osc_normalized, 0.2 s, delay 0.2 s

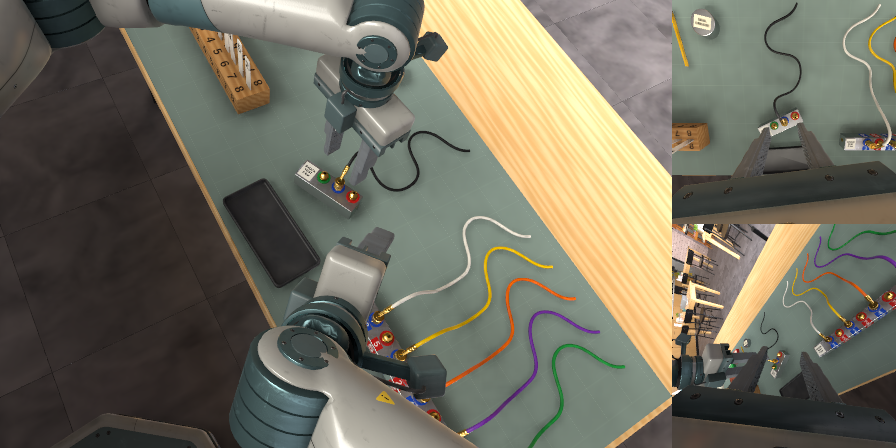R 575 88 198, 65 28 -71, -57 -44 -70, 60. L 672 250 111, 0 0 -100, 3 -100 0, 50. Camera 375 1 731, 33 26 -91, 80 -58 13

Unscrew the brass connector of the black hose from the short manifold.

[-0.030, 0.115, -0.091, -0.270, -0.286, 0.227, 0.06, 0.000, 0.000, 0.000, 0.000, 0.000, 0.000, 0.22]
